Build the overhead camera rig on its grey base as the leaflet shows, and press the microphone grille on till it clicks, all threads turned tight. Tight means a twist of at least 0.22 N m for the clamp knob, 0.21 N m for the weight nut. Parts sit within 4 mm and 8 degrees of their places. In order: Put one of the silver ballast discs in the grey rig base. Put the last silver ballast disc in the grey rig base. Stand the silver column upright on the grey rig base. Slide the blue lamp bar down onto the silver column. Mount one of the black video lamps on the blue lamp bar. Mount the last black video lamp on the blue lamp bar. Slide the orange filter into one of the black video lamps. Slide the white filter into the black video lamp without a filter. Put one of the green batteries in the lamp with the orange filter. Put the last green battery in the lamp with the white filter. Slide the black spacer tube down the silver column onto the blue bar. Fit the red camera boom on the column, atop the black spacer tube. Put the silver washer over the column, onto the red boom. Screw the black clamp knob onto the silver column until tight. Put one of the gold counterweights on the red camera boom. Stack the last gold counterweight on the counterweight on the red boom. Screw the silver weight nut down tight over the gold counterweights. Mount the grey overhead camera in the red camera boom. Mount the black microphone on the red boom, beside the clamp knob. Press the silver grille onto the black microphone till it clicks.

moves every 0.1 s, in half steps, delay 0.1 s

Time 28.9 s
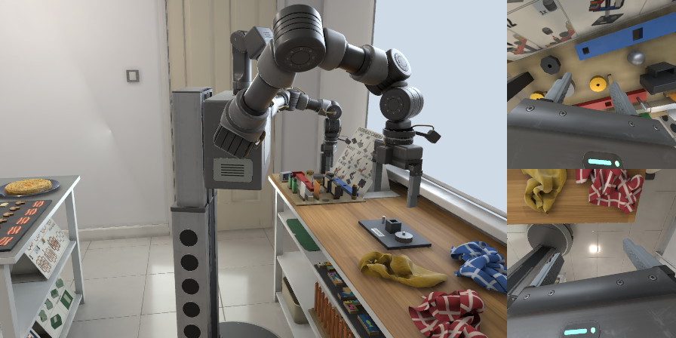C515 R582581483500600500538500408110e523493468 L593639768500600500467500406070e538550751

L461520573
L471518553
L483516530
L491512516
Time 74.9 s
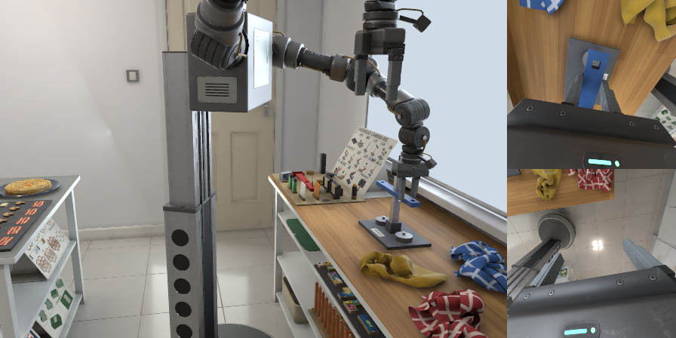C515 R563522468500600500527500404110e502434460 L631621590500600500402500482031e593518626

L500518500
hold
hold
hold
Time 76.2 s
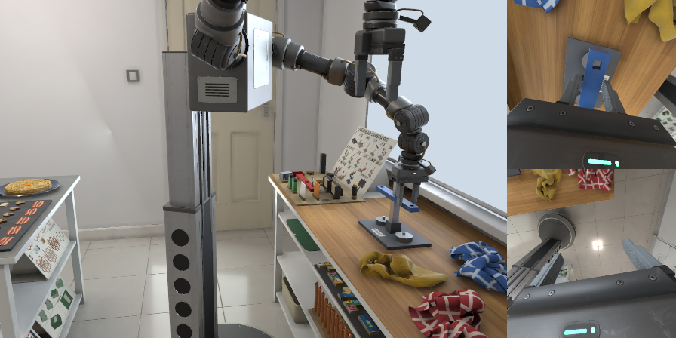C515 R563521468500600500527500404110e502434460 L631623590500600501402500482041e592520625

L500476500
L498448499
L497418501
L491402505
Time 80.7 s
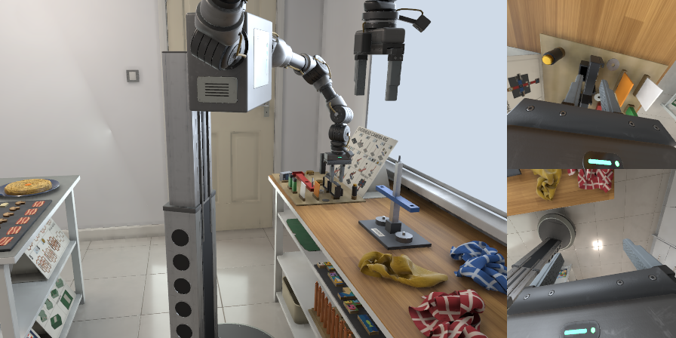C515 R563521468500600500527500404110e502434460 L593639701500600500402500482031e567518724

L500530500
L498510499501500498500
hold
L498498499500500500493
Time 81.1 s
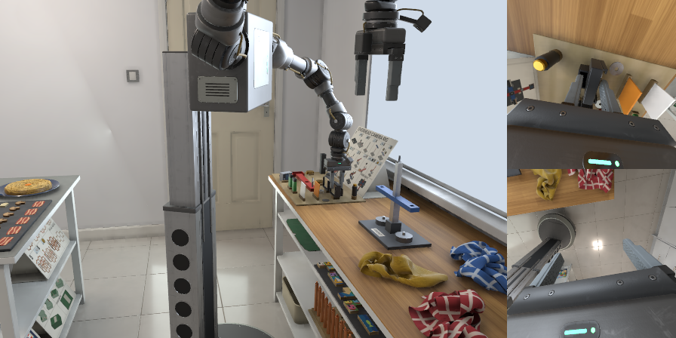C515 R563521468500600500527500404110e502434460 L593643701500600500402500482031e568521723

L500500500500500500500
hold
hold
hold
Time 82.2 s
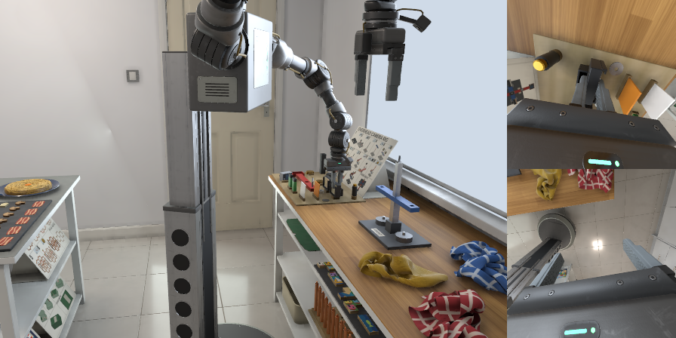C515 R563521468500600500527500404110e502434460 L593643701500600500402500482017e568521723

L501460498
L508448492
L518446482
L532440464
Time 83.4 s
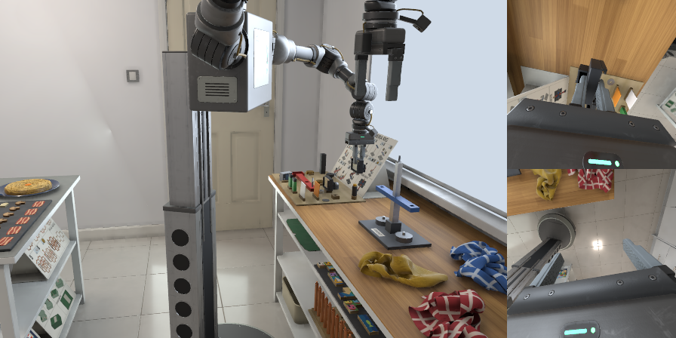C515 R563521468500600500527500404110e502434460 L612606675500600500402500482017e581502714

L543424418
L539424417
L536428418e538456434
L535430415
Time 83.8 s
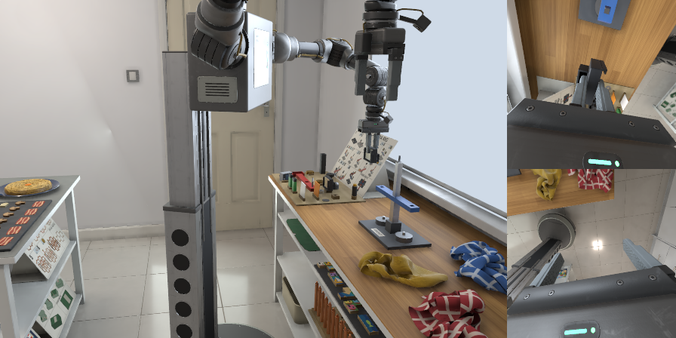C515 R563522468500600500527500404110e502433460 L620591659500600500402500482017e589494702

L532430412e535450426
L529434410e530446422
L528434408e527446414
L527438405e522446410
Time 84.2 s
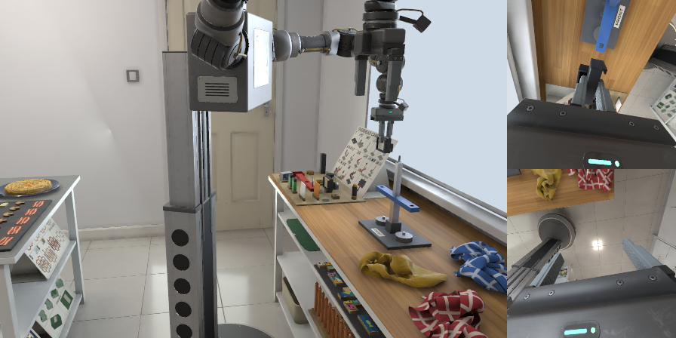C515 R563522468500600500527500404110e502434460 L626579643500600500402500482017e594486690

L524442402e518450406
L521450398e515462402
L516460394e511476401
L512472392
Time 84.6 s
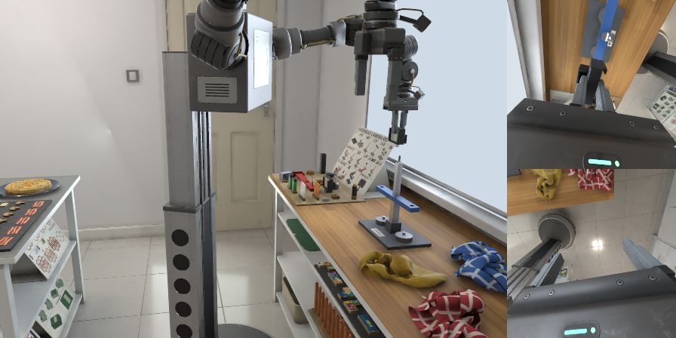C515 R563521468500600500527500404110e502434460 L631567624500600500402500482017e598477671

L509488395
L504510406
L502530416
L499554430
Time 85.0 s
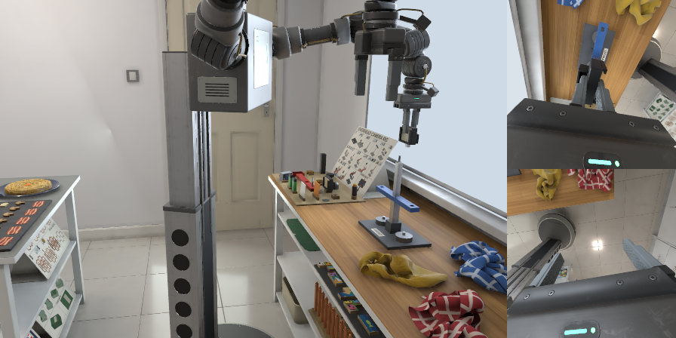C515 R563522467500600500527500404110e502434460 L633565601500600500402500482017e599478646

L497572440
L495592455
L495602465
L497606477
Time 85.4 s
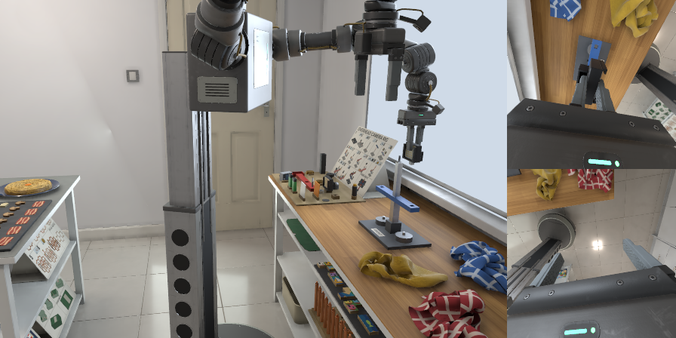C515 R563521468500600500527500404110e502434460 L632578590500600500402500482017e599487637

L497604486
L499584493
L498562499
L500538500
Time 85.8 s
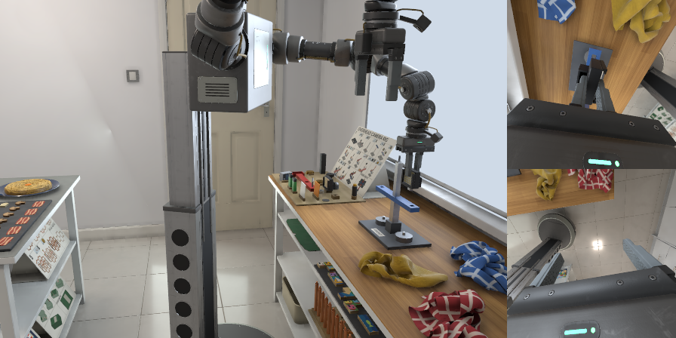C515 R563522468500600500527500404110e502434460 L632600586500600500402500482017e597503629

L500522500
hold
hold
hold
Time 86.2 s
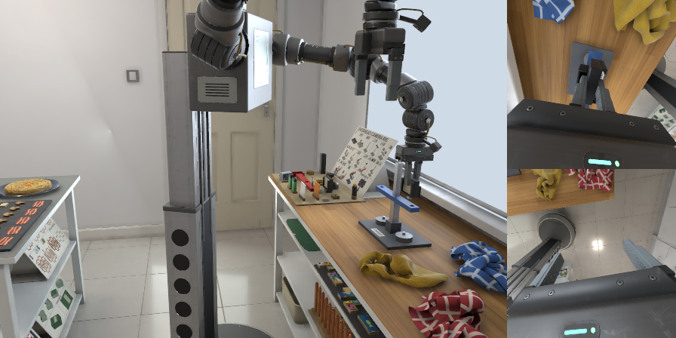C515 R563521468500600500527500404110e502434460 L632604586500600500402500482017e596506628

hold
L501502487
L502504475
L501508472
L503510477
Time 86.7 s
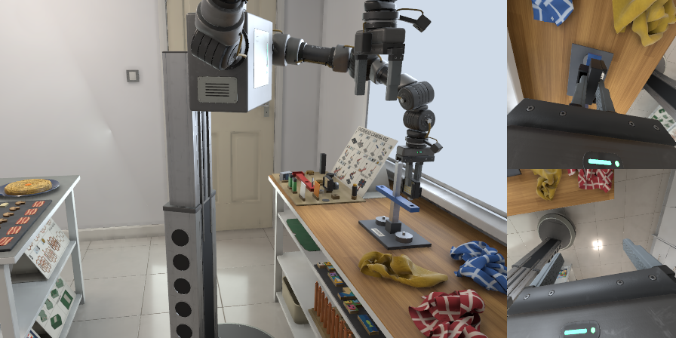C515 R563521468500600500527500404110e502434460 L632604584500600500402500482017e595506625

L502514490
L502516496
L499516502
L499516502
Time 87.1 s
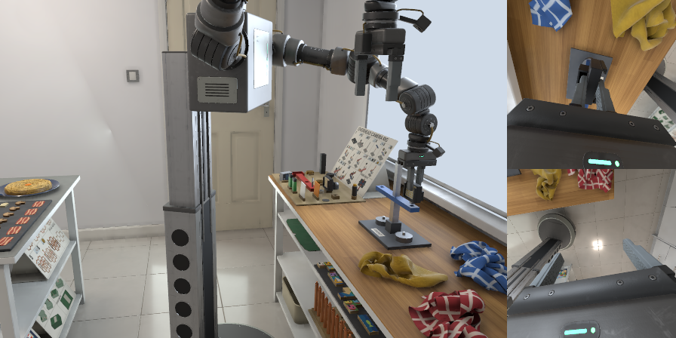C515 R563522468500600500527500404110e502434460 L632608581500600500402500482017e593510620

L500518500
L500516500
L499512502
hold
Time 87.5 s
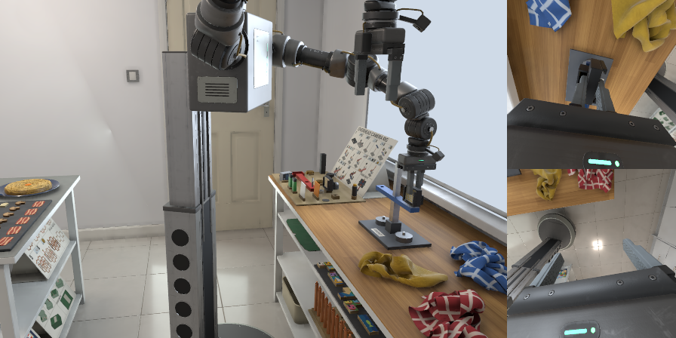C515 R563522468500600500527500404110e502434460 L632611581500600500402500482017e592513619

hold
hold
hold
hold
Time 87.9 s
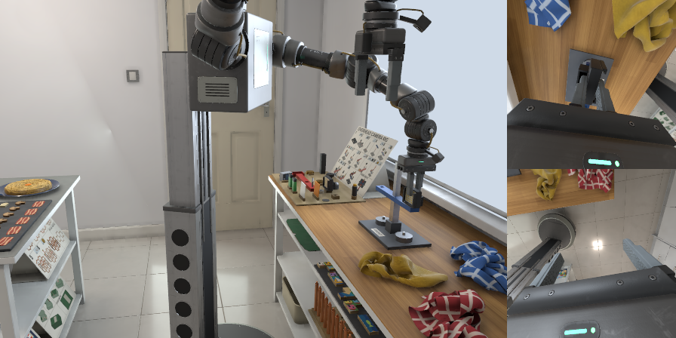C515 R563522468500600500527500404110e502434460 L632611581500600500402500482017e592513619

L500504500
L499508502
hold
hold
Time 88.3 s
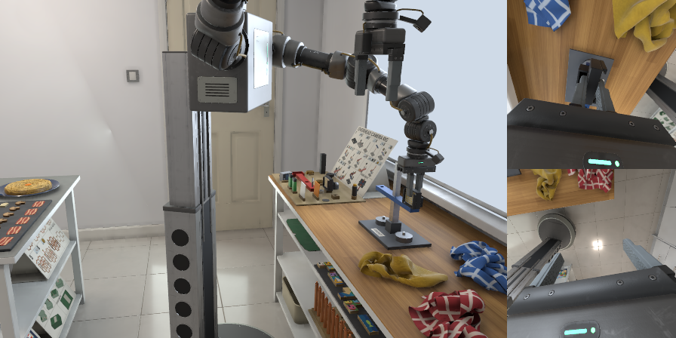C515 R563522468500600500527500404110e502434460 L632612581500600500402500482017e592513619

L500500500
hold
hold
hold
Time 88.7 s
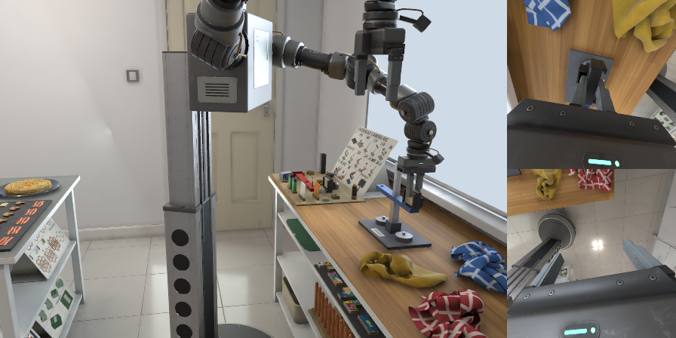C515 R563522468500600500527500404110e502434460 L632612581500600500402500482017e591514618

L499500502500500500510
hold
hold
hold
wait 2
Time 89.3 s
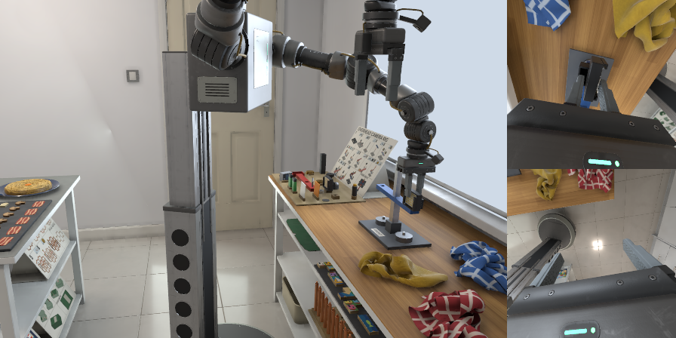C515 R563521468500600500527500404110e502434460 L632612581500600500402500482027e591514619

L500476500
L498454499
L496444505500498500500
L485454511499494502500
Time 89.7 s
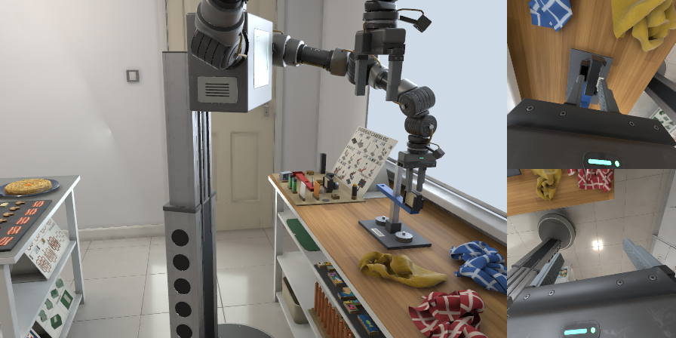C515 R563522468500600500527500404110e502434460 L632607581500600500402500482027e593510620

L468464526500488500500
L446472541500484500500
L430480560500478500500
L418488572499474502500
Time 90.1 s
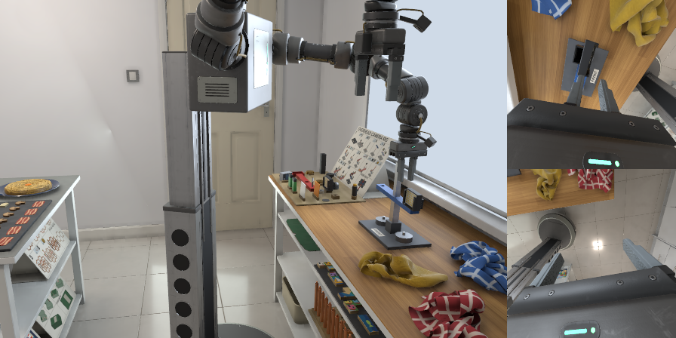C515 R563522467500600500527500404110e502434460 L623599588501600500404501471027e599502638

L414496581499470502500
L417504585501468503508
L421510591501468503500
L425514592501466503515
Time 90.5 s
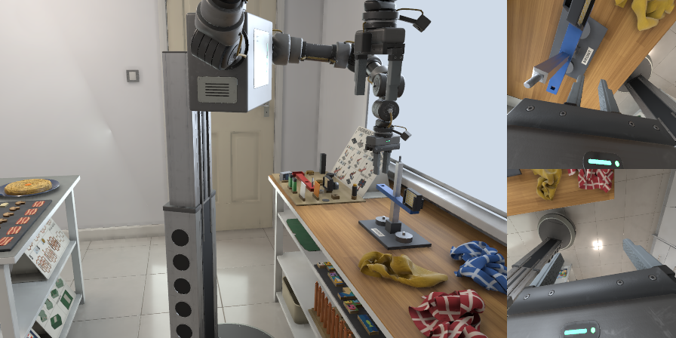C515 R563521468500600500527500404110e502434460 L606599605501600500412501452035e601503659

L428516596499464502500
L433516598499464502507
L439518600501464503500
L444520604502462501507
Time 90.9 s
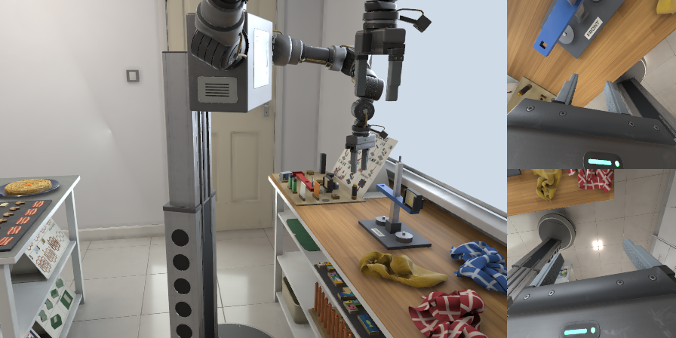C515 R563521468500600500527500404110e502434460 L593602625500600499427500431049e597507679

L448522604502462501500
L454524606500462500507
L459524609499462502500
L465526611499462502507
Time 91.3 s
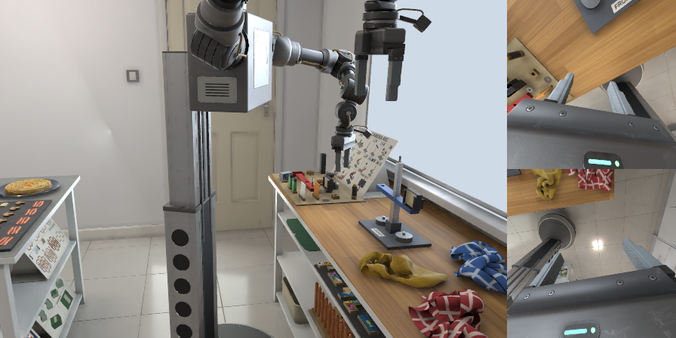C515 R563522467500600500527500404110e502434460 L584607646500600500448500414063e588511701

L470526609500462500500
L476528611500462500507
L484526612500464500500e421490591
L490528613502466501506
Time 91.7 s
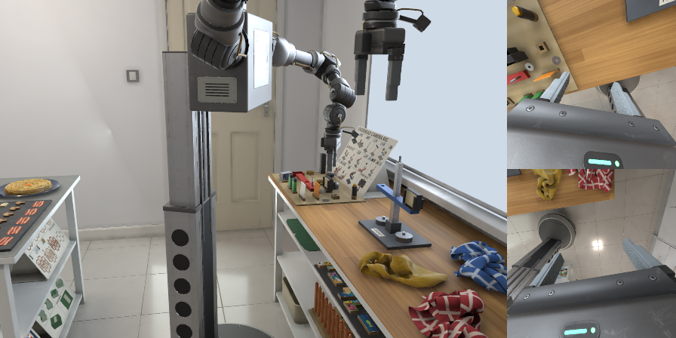C515 R563521468500600500527500404110e502434460 L578612668500600499472499404077e573511721

L497528611500466500500
L499530612500466500500
L505530613500468500500
L512530611500470500500
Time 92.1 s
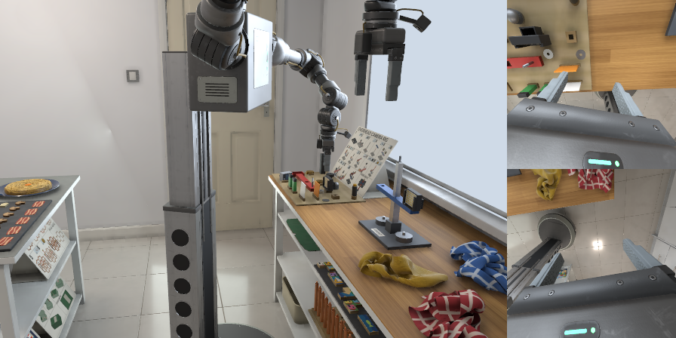C515 R563521468500600500527500404110e502434460 L578619691500600500495500400083e558509734

L521532611500472500500
L526532608501474498500
L531534604501478498500
L532534596501482498500
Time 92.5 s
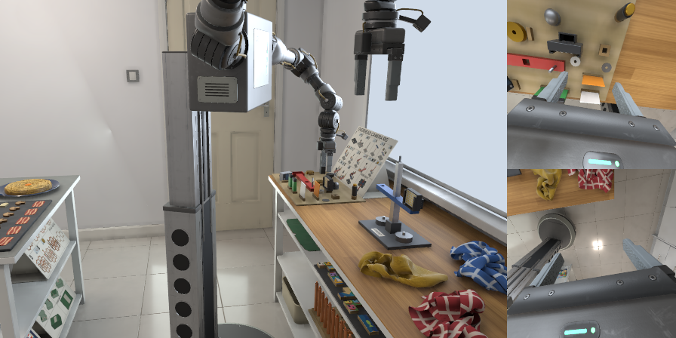C515 R563521468500600500527500404110e502434460 L583625713500600500514500401083e551509738

L529530575
L522524550
L514518528e517506490
L505514513e515504491
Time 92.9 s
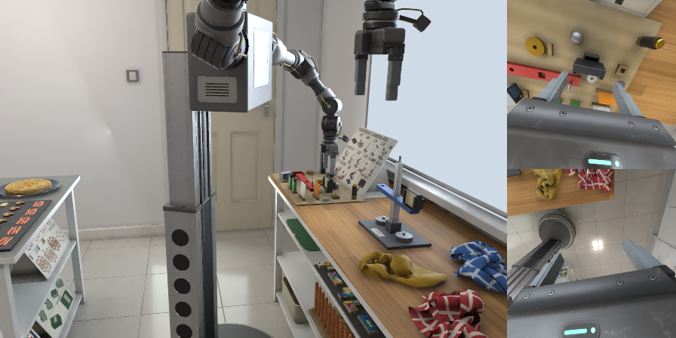C515 R563521468500600500527500404110e502434460 L588631725500600500518500402083e553511737

L503506503e506504496
hold
L500500500
hold
